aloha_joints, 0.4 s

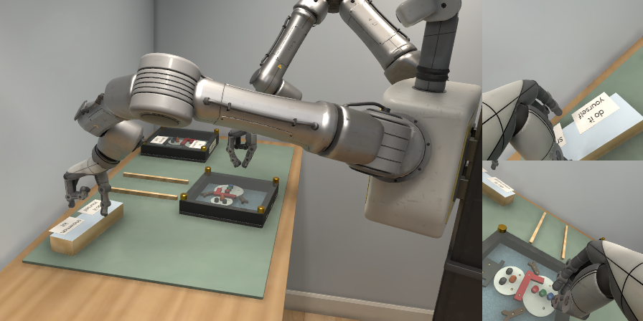R joints 128 41 -130 121 -122 40 -65, 540 -97 120, 0 0 -100, 99 11 0, 5, tips 17 40 134, 25 61 135, 7 62 136, -11 43 72. L joints 95 62 -109 81 -105 42 -117, 738 307 80, 0 0 -100, -98 -19 0, 52, tips 11 -5 134, 16 -98 135, 6 -47 81, -11 -43 71. Torso joints 653. Base. Camera -94 1113 635, 43 -83 -35, -87 -48 6
[1.650, 1.081, -1.905, 1.417, -1.836, 0.728, -2.034, 0.50, 0.011, -0.005, 0.134, 0.016, -0.098, 0.135, 0.006, -0.047, 0.081, -0.011, -0.043, 0.071, 2.232, 0.716, -2.277, 2.110, -2.128, 0.693, -1.126, 0.05, 0.017, 0.040, 0.134, 0.025, 0.061, 0.135, 0.007, 0.062, 0.136, -0.011, 0.043, 0.072, 0.653, 0.000, 0.000, 0.000]

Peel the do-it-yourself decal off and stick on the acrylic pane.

[1.605, 1.057, -1.909, 1.411, -1.901, 0.690, -1.979, 0.50, 0.011, -0.004, 0.134, 0.016, -0.098, 0.135, 0.006, -0.047, 0.080, -0.011, -0.044, 0.071, 2.232, 0.716, -2.277, 2.110, -2.128, 0.693, -1.126, 0.05, 0.017, 0.040, 0.134, 0.025, 0.061, 0.136, 0.007, 0.062, 0.136, -0.011, 0.043, 0.072, 0.653, 0.000, 0.000, 0.000]
